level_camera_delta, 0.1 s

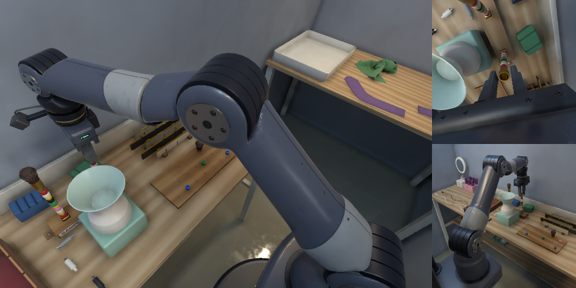R -277 473 379, 0 100 0, -69 0 73, 27. Base. Camera 659, 6 73 68, 100 -8 0

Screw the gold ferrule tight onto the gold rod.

R500500500500445500500 B500500500
